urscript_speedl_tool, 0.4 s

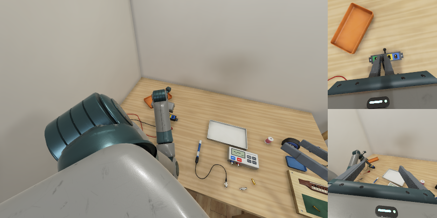R 436 422 206, -39 26 88, 88 38 28, 128. L 11 722 594, 12 93 35, 94 0 -33, 12. Camera 763, 0 75 66, 100 0 0

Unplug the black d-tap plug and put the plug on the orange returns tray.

speedl(in_tool([0.000, -0.001, 0.001, 0.00, 0.00, 0.00]), a=5) # right
rq_move(0) # right
speedl(in_tool([0.022, 0.000, -0.050, 0.00, 0.00, 0.00]), a=5) # left
rq_move(255) # left
